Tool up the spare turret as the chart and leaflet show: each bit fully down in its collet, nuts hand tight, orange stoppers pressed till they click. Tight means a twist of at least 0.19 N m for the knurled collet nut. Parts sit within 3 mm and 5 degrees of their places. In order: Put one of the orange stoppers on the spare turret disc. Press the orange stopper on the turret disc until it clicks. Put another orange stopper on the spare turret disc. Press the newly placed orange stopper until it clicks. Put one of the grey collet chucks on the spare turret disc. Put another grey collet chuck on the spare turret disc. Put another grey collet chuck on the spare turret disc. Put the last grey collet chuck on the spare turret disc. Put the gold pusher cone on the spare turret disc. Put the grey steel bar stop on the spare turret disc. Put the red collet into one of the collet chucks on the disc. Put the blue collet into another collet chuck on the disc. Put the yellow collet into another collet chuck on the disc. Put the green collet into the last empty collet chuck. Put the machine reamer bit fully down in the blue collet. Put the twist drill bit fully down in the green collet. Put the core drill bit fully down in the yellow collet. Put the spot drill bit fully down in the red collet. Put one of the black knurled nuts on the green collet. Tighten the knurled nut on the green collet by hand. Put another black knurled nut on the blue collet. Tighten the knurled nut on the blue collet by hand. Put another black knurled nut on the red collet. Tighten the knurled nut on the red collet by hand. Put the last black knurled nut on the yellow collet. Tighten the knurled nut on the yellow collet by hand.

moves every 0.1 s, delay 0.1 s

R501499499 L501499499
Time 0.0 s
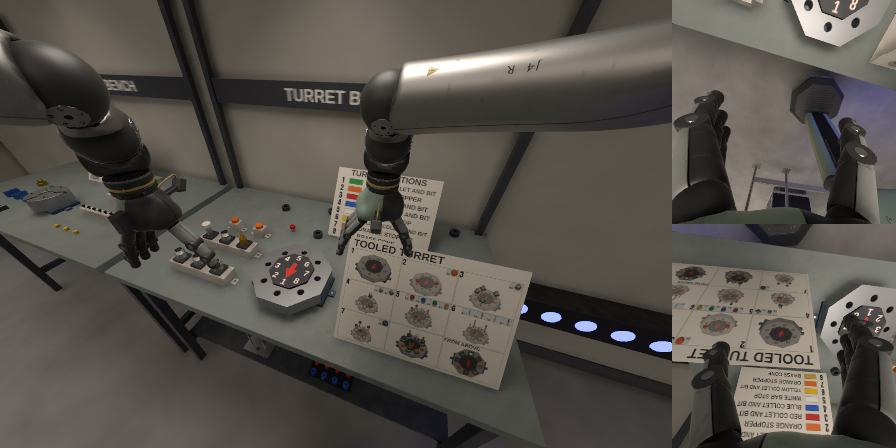C536 R522584343500600499401500515126t500425645i523574647m500574647r477574647e574499289 L423576328501600501599500486126t500576645i523426647m500426647r477426647e389490260 E509537

R501497499 L501497499
R501492498e499493501 L501491498e501492502
R501484498e500485501 L501484498e500484502
R501477498e499480501 L501477498e501478502
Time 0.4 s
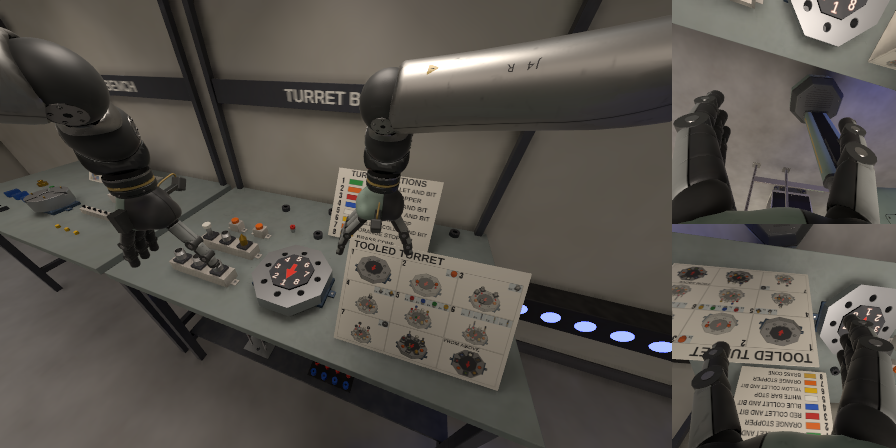C536 R522583343500600499401500515126t500425645i523574647m500574647r477574647e574498289 L423576328501600501599499486126t500576645i523426647m500426647r477426647e389490260 E509537

R501474498e497478500 L501473498e503477501
R501474499e497478500 L501474499e503477501
R501477499e498479500 L501476499e502478502
R501479499e499480501 L501478499e501479503
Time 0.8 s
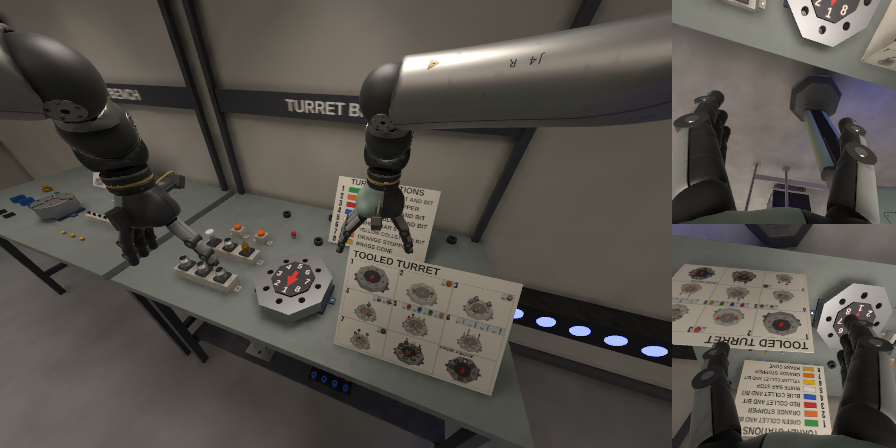C536 R522582343500600499401500515126t500425645i523574647m500574647r477574647e574499289 L423575328501600501599499486126t500576645i523426647m500426647r477426647e390490259 E509537

R501478498e499480501 L501478499e501479502
R501479498e499481501 L501480498e501480502
R501480498e499481501 L501480498e501480502
R501481498e499482502 L501480498e500481503
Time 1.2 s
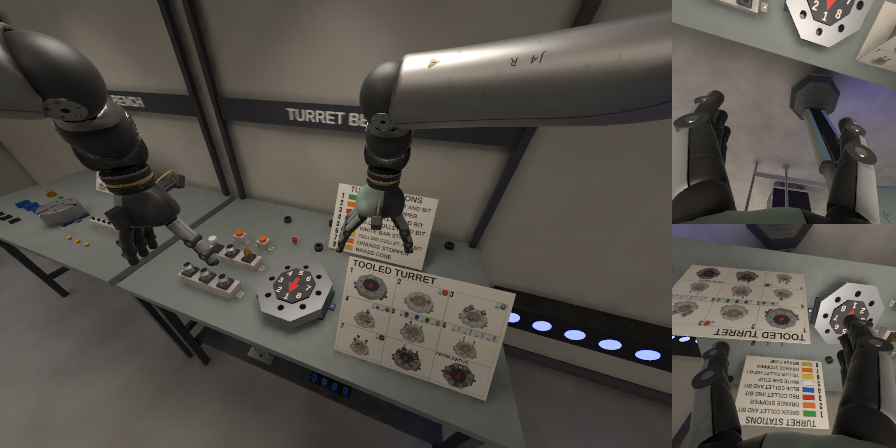C536 R522582343500600499401500515126t500425645i523574647m500574647r477574647e574499289 L423575328501600501599499486126t500576645i523426647m500426647r477426647e390490259 E509537

R501481499e499481502 L501480498e500480503
R501485499e500483503 L501485499e499481504
R501491499e500489503 L501491499e499487504
hold
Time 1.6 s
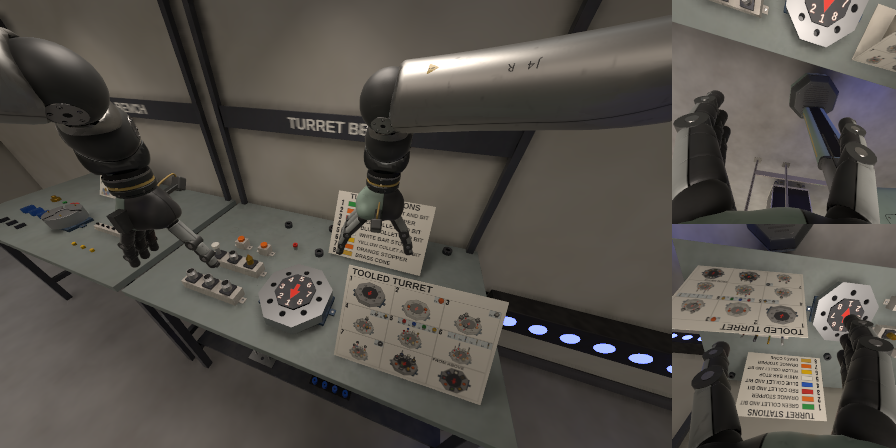C536 R522584343500600499401500515126t500425645i523574647m500574647r477574647e574499289 L423576328501600501599499486126t500576645i523426647m500426647r477426647e390490260 E509537

hold
hold
R501498498
L501498498
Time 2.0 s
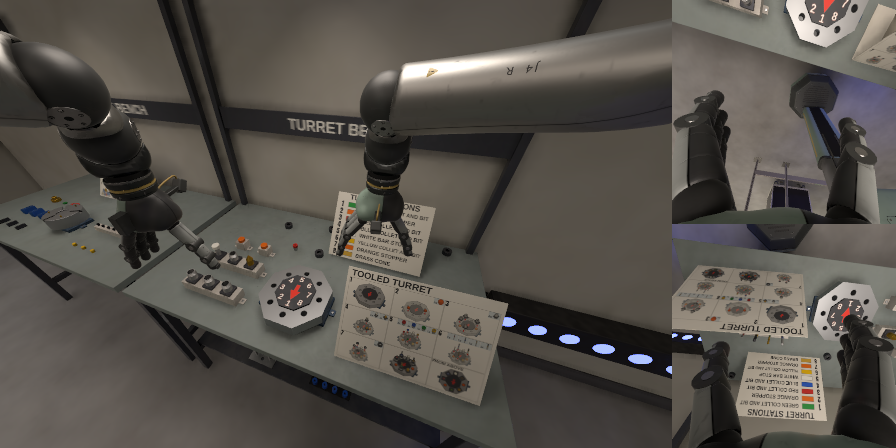C536 R522584343500600499401500515126t500425645i523574647m500574647r477574647e574499289 L423577328501600500599499486126t500576645i523426647m500426647r477426647e389490260 E509537

B501502499
B503509497
B507518495
B511527493
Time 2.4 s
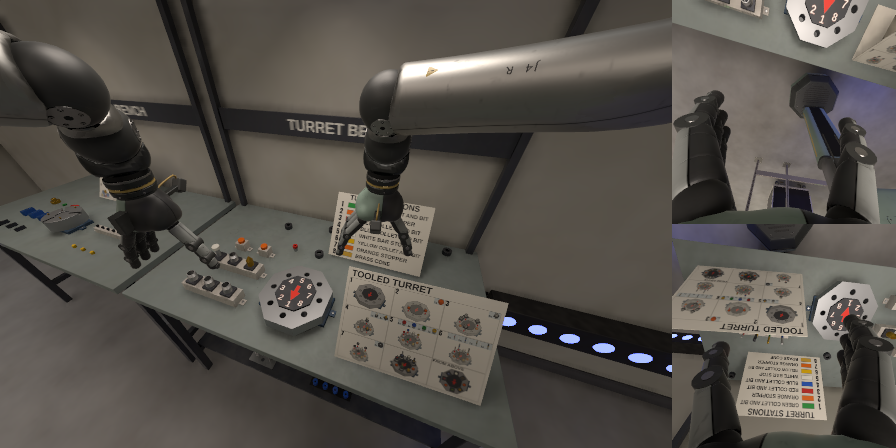C536 R522584344500600499401500515126t500425645i523574647m500574647r477574647e573499290 L422576329500600501599500486126t500576645i523426647m500426647r477426647e389490260 E509537

B513534491
B516541488
B519548486
B521552485
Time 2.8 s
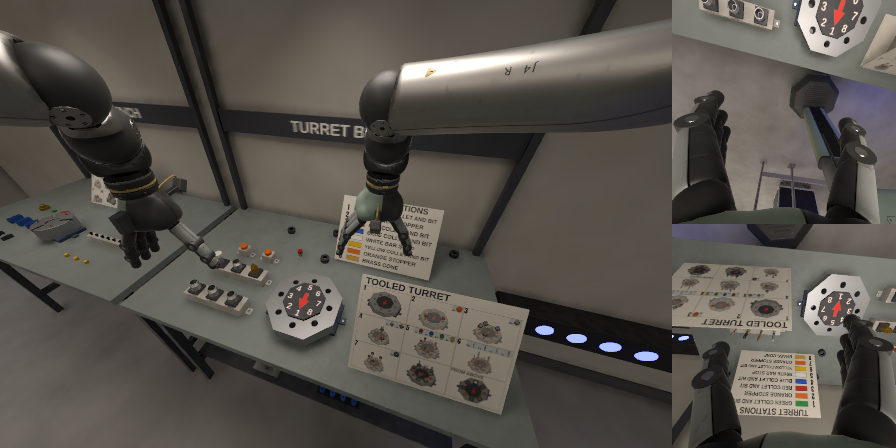C536 R522584344500600499401500515126t500425645i523574647m500574647r477574647e573499290 L423576329500600501599500486126t500576645i523426647m500426647r477426647e389490261 E509537

B522555484
B524558483
B524560482
B524559483
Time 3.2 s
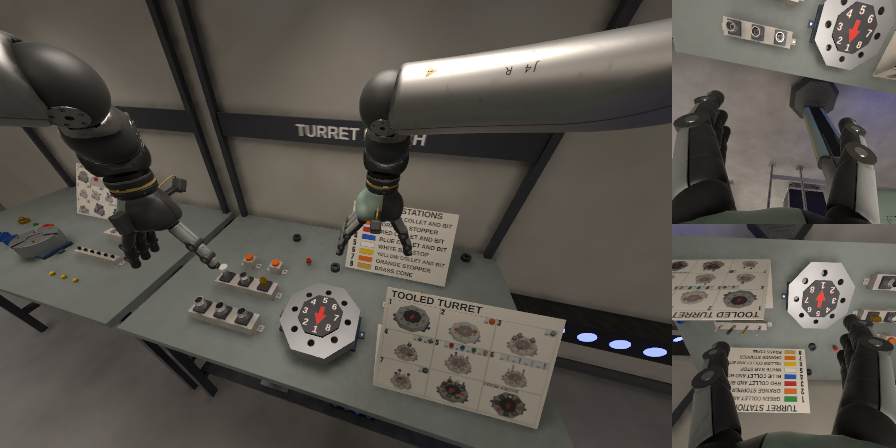C536 R522584343500600499401500515126t500425645i523574647m500574647r477574647e574499289 L423577328501600500599499486126t500576645i523426647m500426647r477426647e390490260 E509537

B524559483
B522556484
B520552485
B518546486
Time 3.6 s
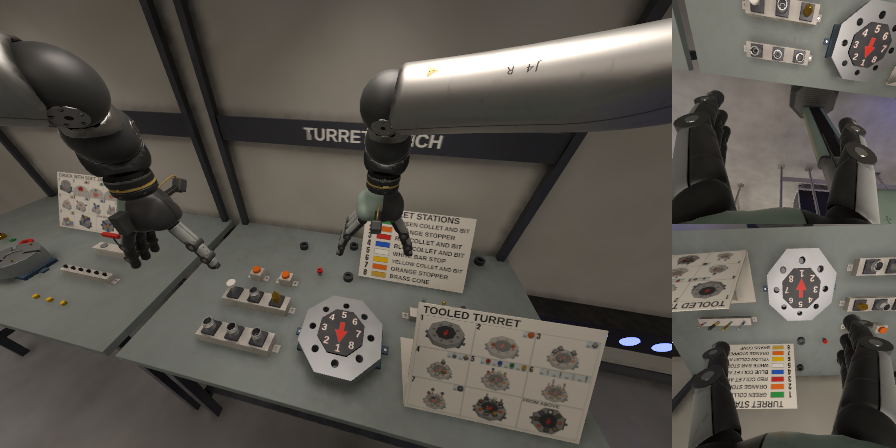C536 R523584343500600499401500515126t500425645i523574647m500574647r477574647e575499289 L423577328501600500599499486126t500576645i523426647m500426647r477426647e390490259 E509537

B516540488
B513534490
B510526493
B507517495
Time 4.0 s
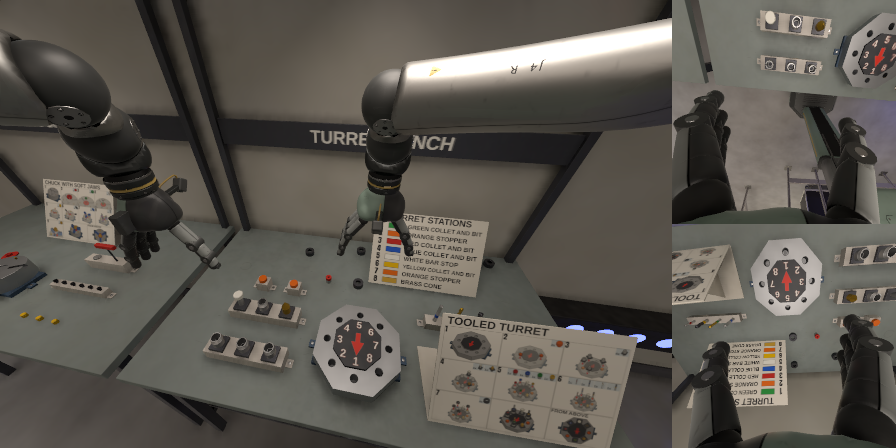C536 R523584343500600499401500515126t500425645i523574647m500574647r477574647e577499288 L424577328501600500599499486126t500576645i523426647m500426647r477426647e391490258 E509537

B503508498
hold
hold
hold
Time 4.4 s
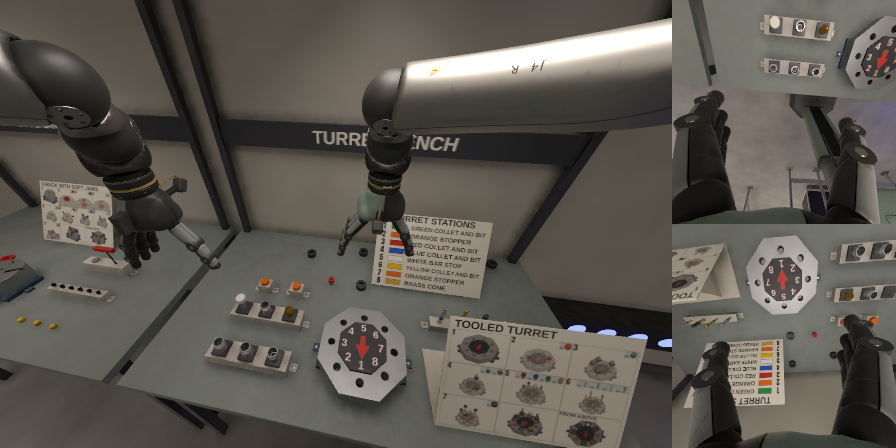C536 R523584343500600499401500515126t500425645i523574647m500574647r477574647e575499289 L423576328501600501599500485126t500576645i523426647m500426647r477426647e390490260 E509537

hold
hold
hold
hold
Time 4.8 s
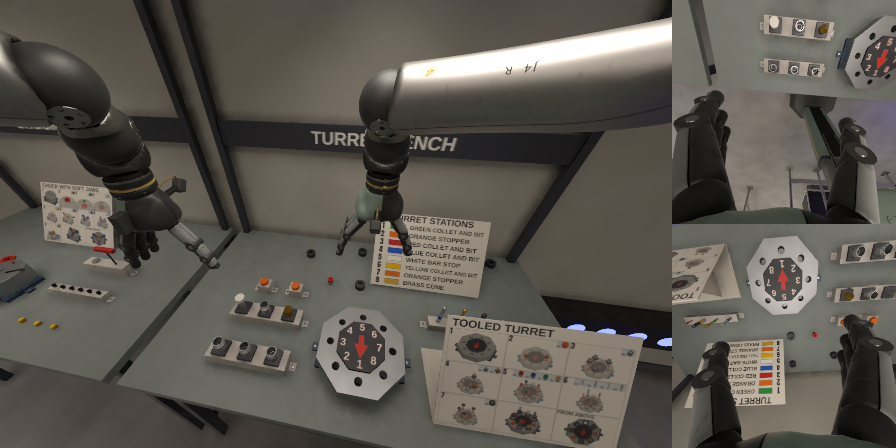C536 R522584343500600499401500515126t500425645i523574647m500574647r477574647e574499289 L423577328501600500599499486126t500576645i523426647m500426647r477426647e389490260 E509537

hold
hold
hold
E493511
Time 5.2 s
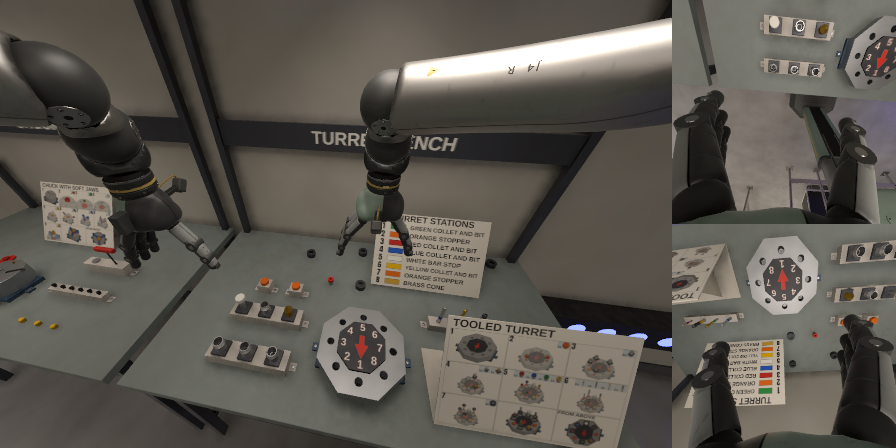C536 R522584343500600499401500515126t500425645i523574647m500574647r477574647e574499289 L423576328501600501599499486126t500576645i523426647m500426647r477426647e389490260 E509537

E479531
E466550
E463554
E474538
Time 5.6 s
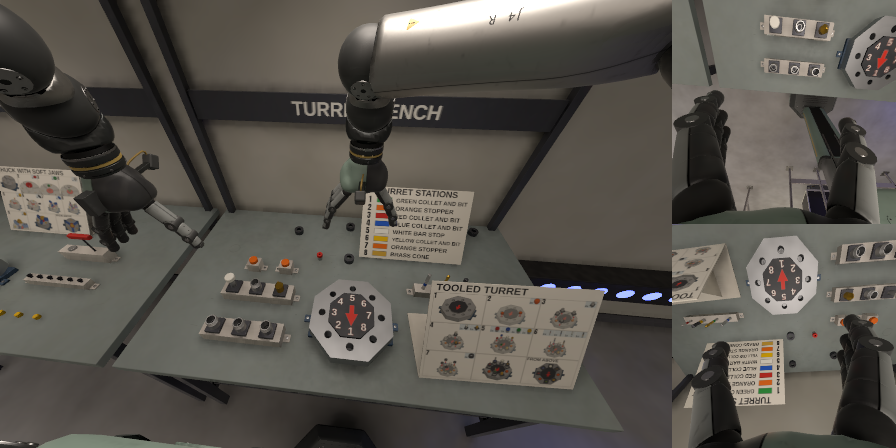C546 R509581347500600499400500504126t500425645i523574647m500574647r477574647e567495299 L412573321501600501600499497126t500576645i523426647m500426647r477426647e387486249 E503546

hold
hold
hold
hold
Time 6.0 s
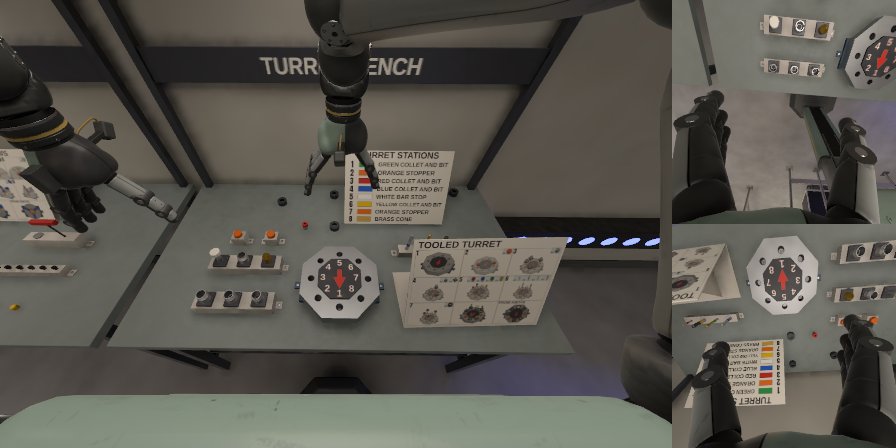C550 R504579348500600499400500499126t500425645i523574647m500574647r477574647e563494303 L408572317501600501600499501126t500576645i523426647m500426647r477426647e386485244 E500550

hold
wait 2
Li500495498r500495498
Li500485492r500485492
Li500481490r500481490
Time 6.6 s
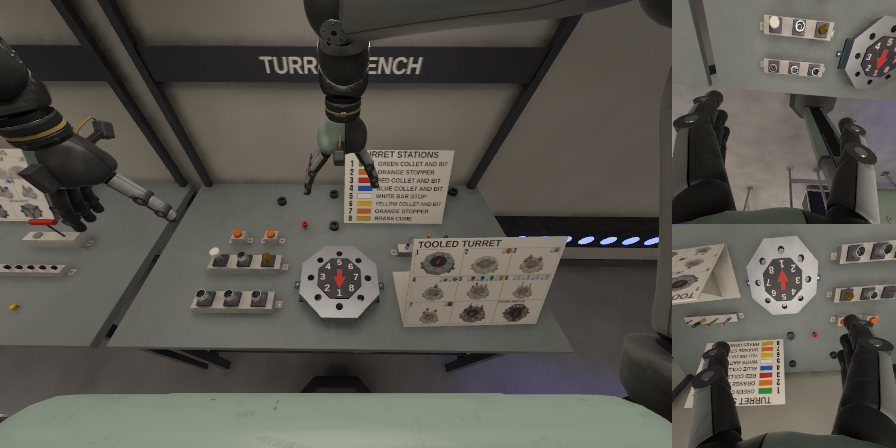C550 R504579348500600499400500499126t500425645i523574647m500574647r477574647e563494303 L408572317501600501600499502126t500576645i523423645m500426647r477423645e386485244 E500550

Li500478486r500478486
Li500485489r500485489
Li500491493r500491493
hold
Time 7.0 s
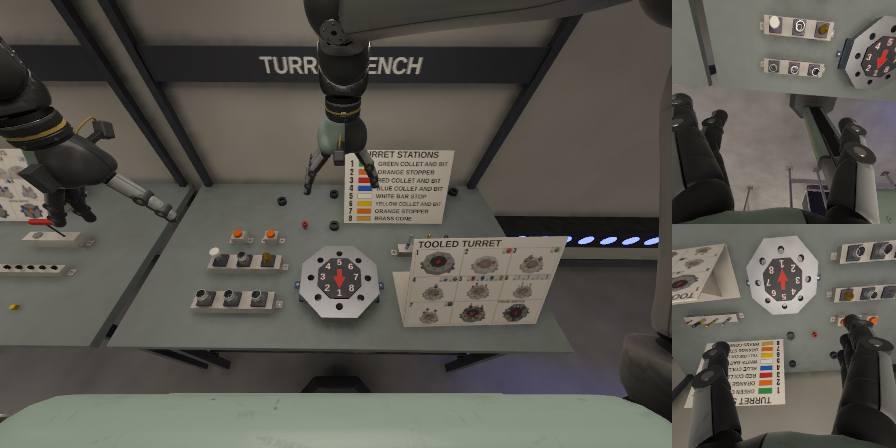C550 R504579348500600499400500499126t500425645i523574647m500574647r477574647e564494303 L408572317501600501600499502126t500576645i523400631m500426647r477400631e386485244 E500550

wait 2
L500499499
L497499499501498499500
L494499499502496498500
L490499499502494497500
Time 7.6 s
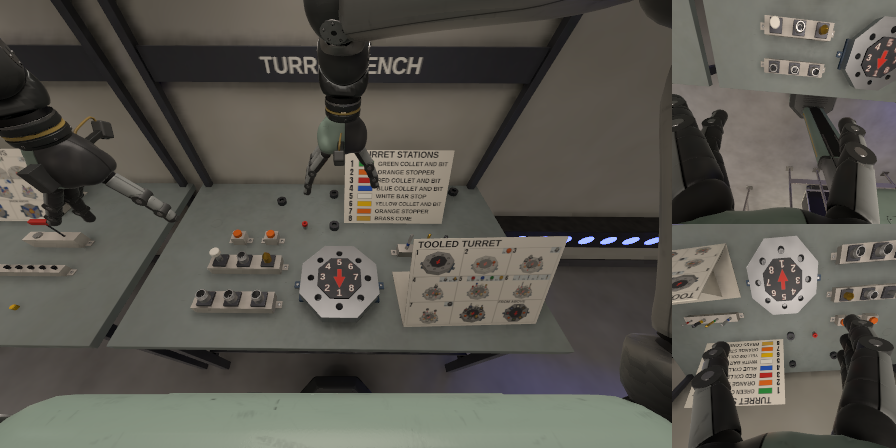C550 R504579348500600499400500499126t500425645i523574647m500574647r477574647e563494303 L407572317501600501600499503126t500576645i523397629m500426647r477397629e385486244 E500550

L487500498502492496500
L484502498503491495500e487512488
L482503499504490494500e485515487
L481505499504488492500e482519486
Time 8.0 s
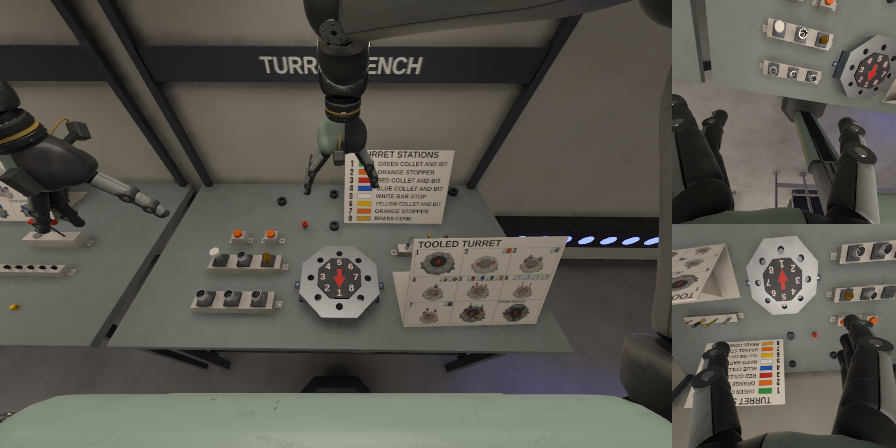C550 R504579348500600499400500499126t500425645i523574647m500574647r477574647e564494303 L400573317508599506598491515126t500576645i523397629m500426647r477397629e378492237 E500550

L480508498504487491500
L480512498503487490500
L481516499503486490500
L484520500502486489500
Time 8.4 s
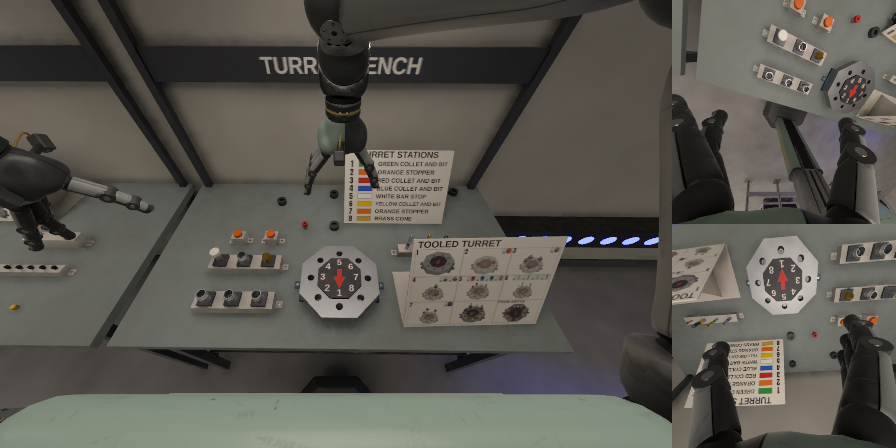C550 R504579348500600499400500499126t500425645i523574647m500574647r477574647e564494303 L391577318521597514591475533126t500576645i523397629m500426647r477397629e369504230 E500550

L488525501501487487500
L493529503500488487500e481542498
L499533505499489487500e481547502
L506537508498490486500e484548507
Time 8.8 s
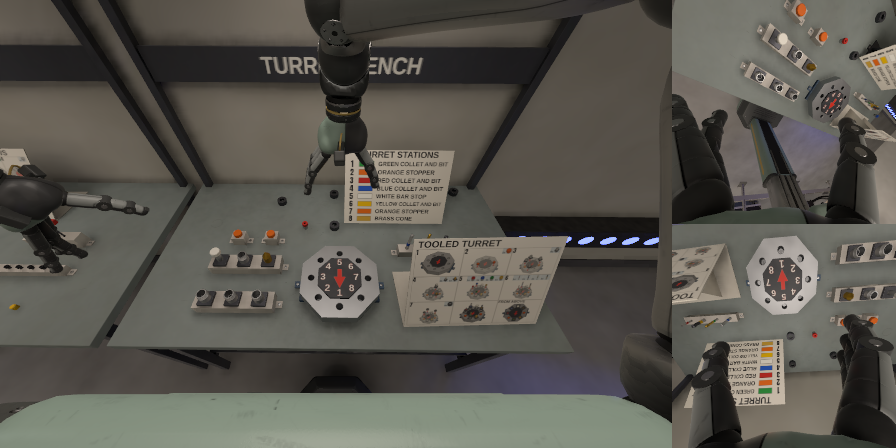C550 R504579348500600499400500499126t500425645i523574647m500574647r477574647e564494303 L387587319534592520579460547126t500576645i523397629m500426647r477397629e363517228 E500550

L513538511497492487500e487549514
L521540513496494487500e490550520
L528538516496496488500e495547526
L536537518495498490500
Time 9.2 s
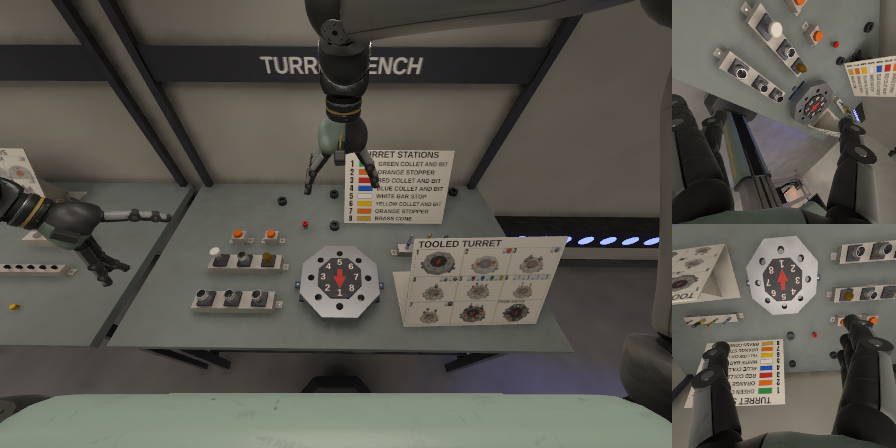C550 R504579348500600499400500499126t500425645i523574647m500574647r477574647e564494303 L393606325552583521560447559126t500576645i523397629m500426647r477397629e357543235 E500550

L543535520494500492500e502541538
L545532519493502494500e505534544
L548528520494504496500e510526546
L551525520494505499500e514520550
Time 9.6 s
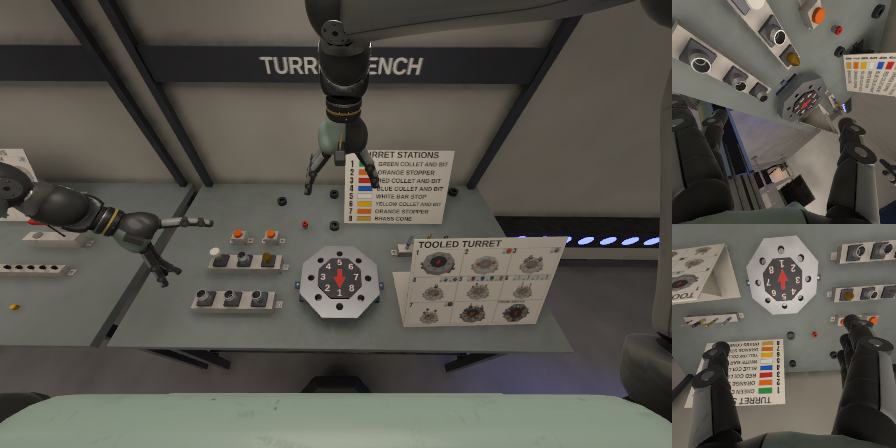C550 R504579348500600499400500499126t500425645i523574647m500574647r477574647e564494303 L411621334562577513555446564126t500576645i523397629m500426647r477397629e359558253 E500550

L549521517494506502500e517513552
L545517516495507504500e520505551
L541514515495507507500e524498550
L536512514497507509500e525492548
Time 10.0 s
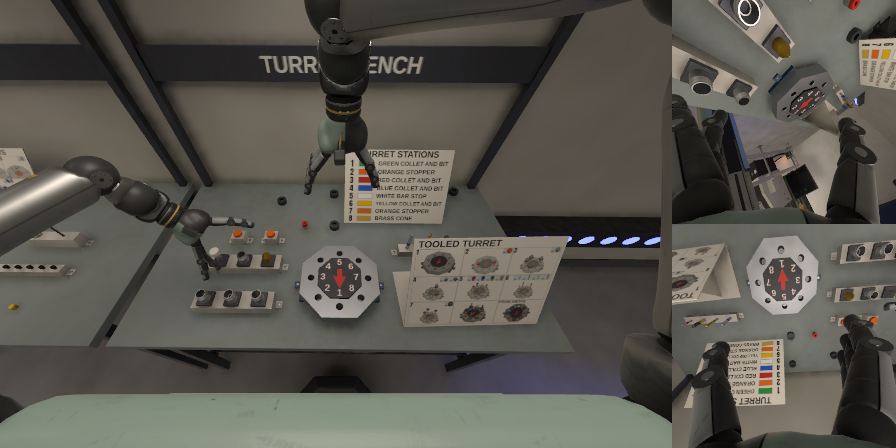C550 R504579348500600499400500499126t500425645i523574647m500574647r477574647e564494303 L431630342560580500562453562126t500576645i523397629m500426647r477397629e367560275 E500550

L530509513498507511500e527488544
L522506513499506513500e528484541
L516503513500505514500e528479538
L509501514501504515500e528476533
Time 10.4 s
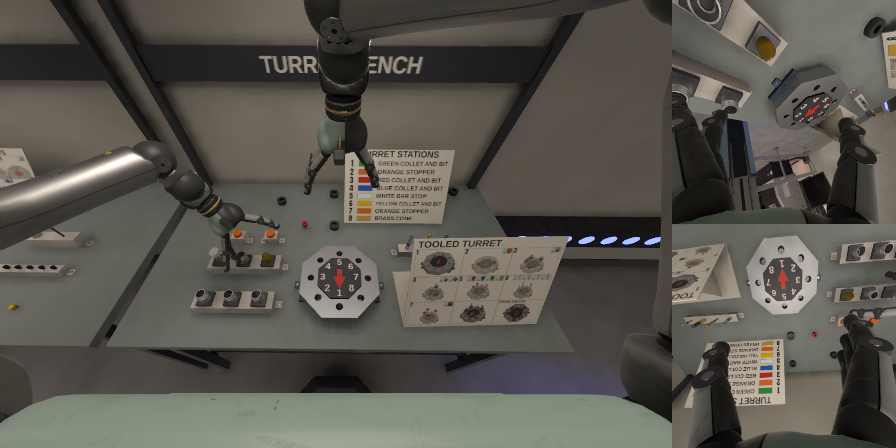C550 R504579348500600499400500499126t500425645i523574647m500574647r477574647e564494303 L442635349545589491575467557126t500576645i523397629m500426647r477397629e378553291 E500550

L505498515502504515500e529476529
L501496515503503515500e526476524
L497494515504503514500e524477519
L494491515504502513500e524476516
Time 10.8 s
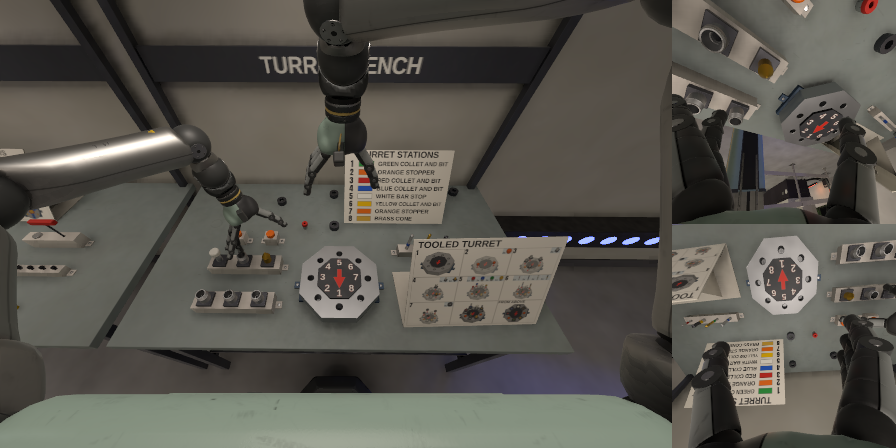C550 R504580348500600499400500499126t500425645i523574647m500574647r477574647e564494303 L443635355527596491583481553126t500576645i523397629m500426647r477397629e386545300 E500550

L493490514504501512500e522478513
L493490513504501511500e519481510
L493490511503501509500e518485509
L493491509503500508500e515487507
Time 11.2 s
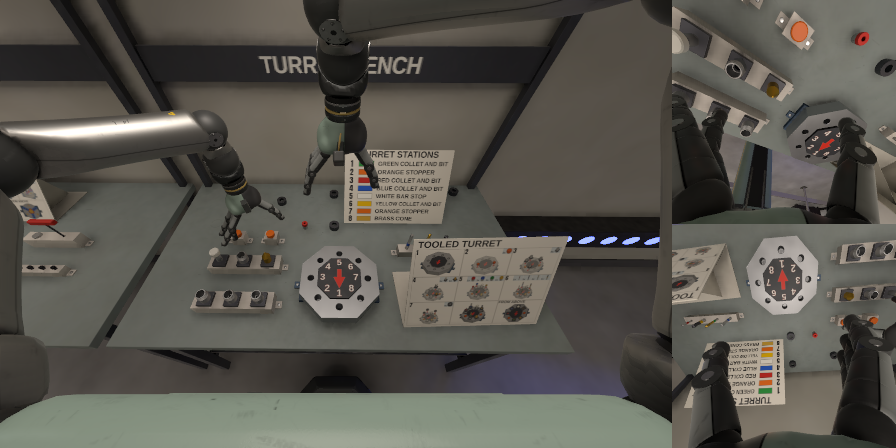C550 R503579348500600499400500499126t500425645i523574647m500574647r477574647e563494303 L439631362508600497586495550126t500576645i523397629m500426647r477397629e396534306 E500550

L495493506503500506500e512490505
L497494504502500504500
hold
hold
